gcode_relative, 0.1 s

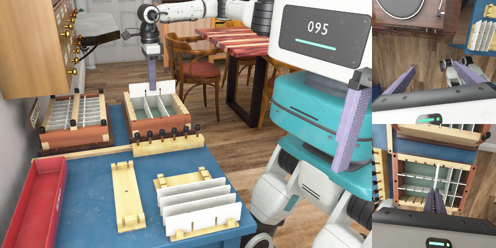R 278 -568 869, 0 1 -100, -22 -97 -1, 3. L 330 290 1029, 0 0 -100, 0 -100 0, 128. Base. Camera 676 406 1263, -43 -77 -47, -87 49 0

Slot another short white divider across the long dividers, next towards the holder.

T1 G91 G1 X-0.5 Y-3.5 Z-4.4 A0.0 B0.0 C0.0 S0.2
